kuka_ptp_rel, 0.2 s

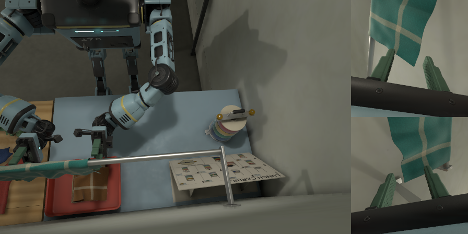R joints 109 42 -103 94 -55 -77 34, 686 -239 360, 79 -3 62, -62 6 79, 51. L joints 117 3 -119 77 -34 -93 37, 678 -6 348, 79 -1 61, 61 -7 -79, 51. Torso joints 404. Base. Camera 831 164 1106, -35 14 -93, 12 99 10

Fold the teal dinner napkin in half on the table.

R: PTP_REL {A1 0.72, A2 -1.36, A3 0.96, A4 -2.84, A5 0.75, A6 2.08, A7 0.54}
L: PTP_REL {A1 0.37, A2 -0.41, A3 0.79, A4 -2.85, A5 0.31, A6 2.72, A7 0.71}
